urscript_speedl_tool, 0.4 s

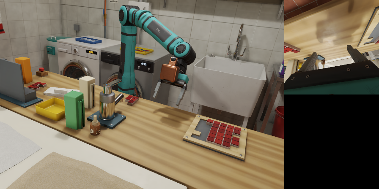R 135 373 827, -32 79 -52, 85 -1 -53, 97. Camera 441, 3 40 92, 100 -8 0

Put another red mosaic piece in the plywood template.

speedl(in_tool([-0.006, -0.086, 0.008, 0.45, -0.01, 0.57]), a=5)
rq_move(29)
